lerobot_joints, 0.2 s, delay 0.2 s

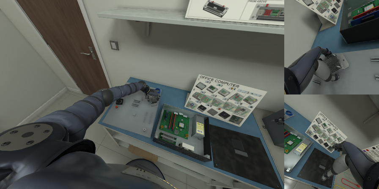R joints 83 101 -73 129 -101 64 -149, 410 -409 374, 0 0 -100, 100 0 0, 96, tips 15 -12 123, 21 106 124, 4 106 125, -13 107 122, -28 104 102. L joints 55 20 -75 44 95 -40 -51, 649 128 30, 0 0 -100, -56 83 0, 66, tips 15 -6 124, 23 -87 125, 6 -88 125, -10 -40 66, -21 -39 59. Torso joints 819. Base. Camera 122 28 727, 60 24 -76, 37 -93 0
{"right_j1.pos": 82.6, "right_j2.pos": 101.4, "right_j3.pos": -73.2, "right_j4.pos": 129.0, "right_j5.pos": -101.3, "right_j6.pos": 64.1, "right_j7.pos": -148.5, "right_grip.pos": 100, "right_thumb_x.pos": 15.0, "right_thumb_y.pos": -12.0, "right_thumb_z.pos": 123.1, "right_index_x.pos": 21.1, "right_index_y.pos": 105.6, "right_index_z.pos": 124.2, "right_middle_x.pos": 4.0, "right_middle_y.pos": 106.3, "right_middle_z.pos": 125.3, "right_ring_x.pos": -12.5, "right_ring_y.pos": 106.7, "right_ring_z.pos": 121.6, "right_little_x.pos": -28.2, "right_little_y.pos": 104.4, "right_little_z.pos": 102.2, "left_j1.pos": 55.5, "left_j2.pos": 20.3, "left_j3.pos": -74.6, "left_j4.pos": 43.7, "left_j5.pos": 95.5, "left_j6.pos": -40.1, "left_j7.pos": -50.7, "left_grip.pos": 69, "left_thumb_x.pos": 15.2, "left_thumb_y.pos": -6.0, "left_thumb_z.pos": 124.5, "left_index_x.pos": 23.4, "left_index_y.pos": -87.2, "left_index_z.pos": 125.3, "left_middle_x.pos": 6.2, "left_middle_y.pos": -87.7, "left_middle_z.pos": 125.1, "left_ring_x.pos": -9.9, "left_ring_y.pos": -40.2, "left_ring_z.pos": 65.6, "left_little_x.pos": -21.2, "left_little_y.pos": -39.4, "left_little_z.pos": 59.3, "t1.pos": 819.4, "forward.pos": 0.0, "left.pos": 0.0, "turn_left.pos": 0.0}

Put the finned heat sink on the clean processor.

{"right_j1.pos": 82.6, "right_j2.pos": 101.4, "right_j3.pos": -73.2, "right_j4.pos": 129.0, "right_j5.pos": -101.3, "right_j6.pos": 64.1, "right_j7.pos": -148.5, "right_grip.pos": 100, "right_thumb_x.pos": 14.9, "right_thumb_y.pos": -12.0, "right_thumb_z.pos": 123.1, "right_index_x.pos": 21.1, "right_index_y.pos": 105.6, "right_index_z.pos": 124.3, "right_middle_x.pos": 3.9, "right_middle_y.pos": 106.3, "right_middle_z.pos": 125.3, "right_ring_x.pos": -12.6, "right_ring_y.pos": 106.7, "right_ring_z.pos": 121.6, "right_little_x.pos": -28.2, "right_little_y.pos": 104.3, "right_little_z.pos": 102.2, "left_j1.pos": 55.5, "left_j2.pos": 20.5, "left_j3.pos": -74.9, "left_j4.pos": 44.3, "left_j5.pos": 95.0, "left_j6.pos": -39.7, "left_j7.pos": -49.5, "left_grip.pos": 57, "left_thumb_x.pos": 15.3, "left_thumb_y.pos": -11.9, "left_thumb_z.pos": 124.5, "left_index_x.pos": 23.4, "left_index_y.pos": -79.9, "left_index_z.pos": 125.3, "left_middle_x.pos": 6.2, "left_middle_y.pos": -80.8, "left_middle_z.pos": 125.1, "left_ring_x.pos": -10.0, "left_ring_y.pos": -40.3, "left_ring_z.pos": 65.4, "left_little_x.pos": -21.1, "left_little_y.pos": -39.3, "left_little_z.pos": 58.8, "t1.pos": 819.4, "forward.pos": 0.0, "left.pos": 0.0, "turn_left.pos": 0.0}
